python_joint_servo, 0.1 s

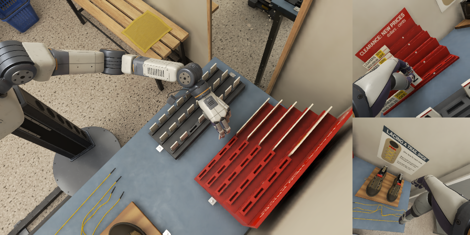R joints 125 18 -83 94 -91 97 -104, 498 7 506, 0 0 -100, 100 0 0, 96, tips 15 -12 123, 21 106 124, 4 106 125, -13 107 122, -28 104 102. L joints -9 42 38 82 76 -50 -42, 484 639 93, 42 1 -91, -91 -4 -42, 0, tips 20 -60 115, 23 -73 128, 3 -68 129, -9 -33 67, -20 -33 62. Torso joints 722. Base. Camera 713 439 990, -37 10 -92, 55 82 -13
right.servo_j([2.181, 0.317, -1.444, 1.645, -1.596, 1.689, -1.817])
right.gripper.move(0.096)
right.move_thumb(0.015, -0.012, 0.123)
right.move_index(0.021, 0.106, 0.124)
right.move_middle(0.004, 0.106, 0.125)
right.move_ring(-0.013, 0.107, 0.122)
right.move_little(-0.028, 0.104, 0.102)
left.servo_j([-0.150, 0.735, 0.665, 1.440, 1.324, -0.866, -0.733])
left.gripper.move(0.000)
left.move_thumb(0.020, -0.060, 0.115)
left.move_index(0.023, -0.073, 0.128)
left.move_middle(0.003, -0.068, 0.129)
left.move_ring(-0.009, -0.033, 0.067)
left.move_little(-0.020, -0.033, 0.062)
torso.move(0.722)
base.move(0.000, 0.000, 0.000)

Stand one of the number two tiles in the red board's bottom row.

right.servo_j([2.181, 0.318, -1.443, 1.647, -1.594, 1.689, -1.816])
left.servo_j([-0.033, 0.759, 0.588, 1.291, 1.347, -0.840, -0.819])
left.move_thumb(0.020, -0.063, 0.113)
left.move_index(0.023, -0.071, 0.128)
left.move_middle(0.003, -0.065, 0.129)
left.move_ring(-0.010, -0.033, 0.067)
left.move_little(-0.019, -0.034, 0.063)
